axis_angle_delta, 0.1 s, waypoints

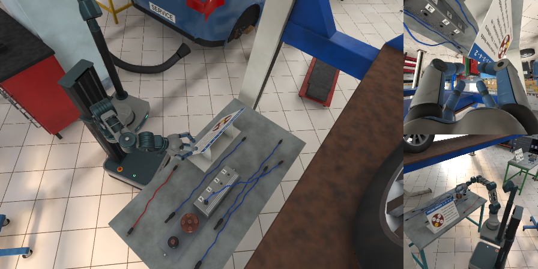R 620 -131 336, 61 50 -61, -12 82 56, 43, tips 0 -31 157, 31 0 157, 0 31 157, -31 0 158. Base. Camera 836 -626 1363, -16 49 -86, 92 38 4

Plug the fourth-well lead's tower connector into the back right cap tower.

position: 0.1 -0.2 -0.1; rotation: 0.40 0.82 0.40 0.2; gripper: 4.3; thumb: 0.0 0.0 0.0; index: 0.0 0.0 0.0; middle: 0.0 0.0 0.0; ring: 0.0 0.0 0.0
base: 0.3 0.0 0.0
